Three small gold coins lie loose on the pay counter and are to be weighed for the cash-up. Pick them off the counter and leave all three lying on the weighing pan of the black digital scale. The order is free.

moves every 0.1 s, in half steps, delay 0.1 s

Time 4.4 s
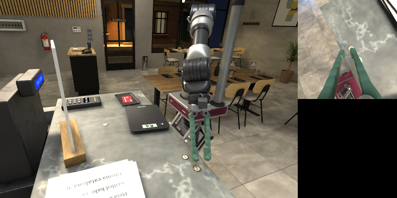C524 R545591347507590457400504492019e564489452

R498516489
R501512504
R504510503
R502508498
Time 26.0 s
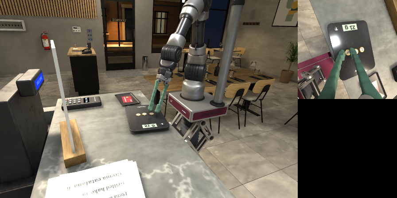C524 R510589421473590466408466481018e570467494

R521460508
R528446516500502498510
R536434525499506496500
R540428534499510494515
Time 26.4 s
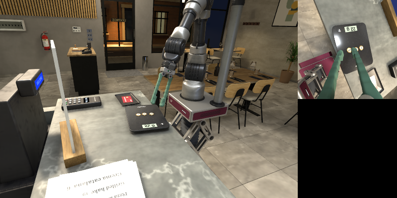C524 R515579424474590466407467482028e575465501

R543430539499512494500
R545436541500510492514
R548438546500510492500
R545446541500510492505
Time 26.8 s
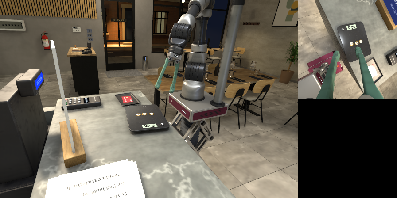C524 R523565433475591467405471490056e583464519

R536462534501508494500e513502509
R525476519
hold
R508496502500500498500
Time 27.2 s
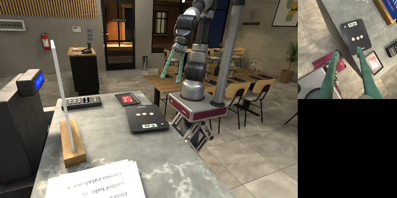C524 R529557439476592468404473495060e591466531

hold
hold
hold
hold
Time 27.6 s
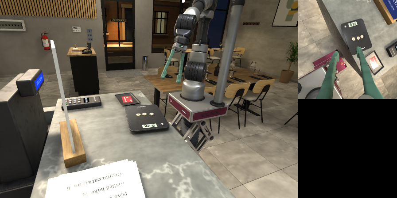C524 R529558439477592468404474495060e591466531

hold
R506500499
hold
hold
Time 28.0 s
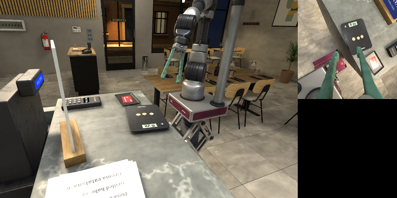C524 R529558439477592468404474495060e591466531

hold
hold
hold
hold
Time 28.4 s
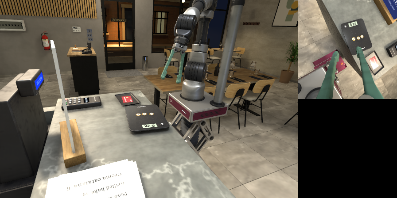C524 R529558439477592468404474495060e591466531

hold
hold
hold
hold
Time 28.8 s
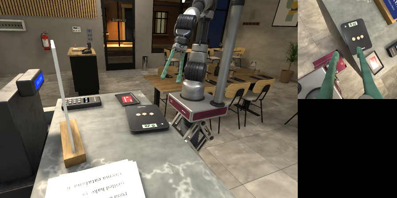C524 R529558439477592468404474495060e591466531

hold
hold
hold
hold
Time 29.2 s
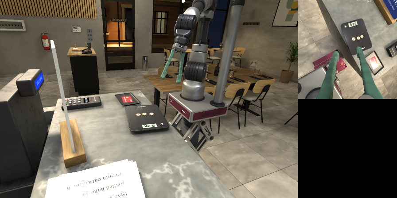C524 R529558439477592468404474495060e591466531

hold
hold
hold
hold
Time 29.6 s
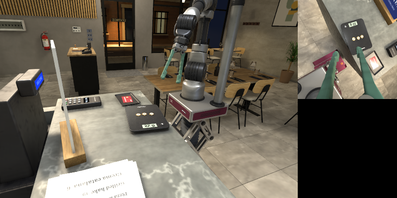C524 R529558439477592468404474495060e591466531

done
